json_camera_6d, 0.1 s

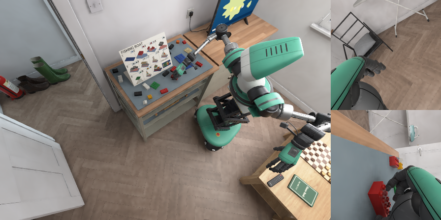R 75 -299 1320, -67 30 68, -24 78 -58, 32, tips 12 14 124, 15 78 125, 6 43 74, -10 39 64, -21 38 58. L 571 256 786, -4 47 88, 58 -71 40, 96, tips 15 12 123, 21 -106 124, 4 -106 125, -13 -107 122, -28 -104 102. Base. Camera 1054, 4 -46 -88
{"right": {"position": [0.075, -0.299, 1.320], "rotation": [0.703, 0.552, 0.448, -0.240, 0.777, -0.581], "gripper": 0.032, "thumb": [0.012, 0.014, 0.124], "index": [0.015, 0.078, 0.125], "middle": [0.006, 0.043, 0.074], "ring": [-0.010, 0.039, 0.064], "little": [-0.021, 0.038, 0.058]}, "left": {"position": [0.571, 0.256, 0.786], "rotation": [-0.816, -0.525, 0.240, 0.576, -0.710, 0.405], "gripper": 0.096, "thumb": [0.015, 0.012, 0.123], "index": [0.021, -0.106, 0.124], "middle": [0.004, -0.106, 0.125], "ring": [-0.013, -0.107, 0.122], "little": [-0.028, -0.104, 0.102]}, "base": [0.000, 0.000, 0.000]}

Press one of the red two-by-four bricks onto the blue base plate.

{"right": {"position": [0.075, -0.301, 1.321], "rotation": [0.706, 0.556, 0.438, -0.251, 0.775, -0.580], "gripper": 0.044, "thumb": [0.023, 0.001, 0.124], "index": [0.015, 0.078, 0.125], "middle": [0.006, 0.043, 0.074], "ring": [-0.010, 0.039, 0.065], "little": [-0.020, 0.039, 0.059]}, "left": {"position": [0.570, 0.254, 0.786], "rotation": [-0.816, -0.525, 0.241, 0.576, -0.710, 0.405], "gripper": 0.096, "thumb": [0.015, 0.012, 0.123], "index": [0.021, -0.106, 0.124], "middle": [0.004, -0.106, 0.125], "ring": [-0.013, -0.107, 0.122], "little": [-0.028, -0.104, 0.102]}, "base": [0.000, 0.000, 0.000]}
